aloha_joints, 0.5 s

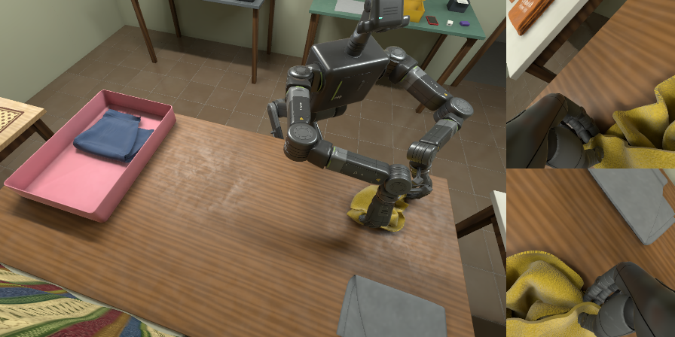R joints 101 29 -93 78 81 -85 74, 586 -145 54, -39 18 -90, 82 -39 -43, 9, tips 15 34 125, 21 59 126, 4 57 126, -12 58 122, -28 59 109. L joints 88 19 -83 90 57 -101 109, 548 67 17, -16 -15 -98, -71 -66 22, 13, tips 15 -31 125, 21 -59 125, 4 -58 126, -12 -58 122, -28 -58 109. Torso joints 185. Base. Camera 779 -693 870, -53 21 -82, 34 94 2
[1.543, 0.340, -1.456, 1.563, 0.990, -1.770, 1.908, 0.14, 0.015, -0.031, 0.125, 0.021, -0.059, 0.125, 0.004, -0.058, 0.126, -0.012, -0.058, 0.122, -0.028, -0.058, 0.109, 1.761, 0.510, -1.621, 1.354, 1.407, -1.488, 1.296, 0.09, 0.015, 0.034, 0.125, 0.021, 0.059, 0.126, 0.004, 0.057, 0.126, -0.012, 0.058, 0.122, -0.028, 0.059, 0.109, 0.185, 0.000, 0.000, 0.000]

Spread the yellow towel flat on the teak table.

[1.543, 0.337, -1.471, 1.565, 0.968, -1.771, 1.909, 0.00, 0.015, -0.035, 0.125, 0.021, -0.050, 0.125, 0.004, -0.048, 0.125, -0.013, -0.046, 0.121, -0.028, -0.049, 0.109, 1.760, 0.514, -1.627, 1.368, 1.383, -1.477, 1.309, 0.00, 0.015, 0.037, 0.124, 0.021, 0.055, 0.126, 0.004, 0.048, 0.126, -0.012, 0.049, 0.122, -0.027, 0.050, 0.109, 0.185, 0.000, 0.000, 0.000]
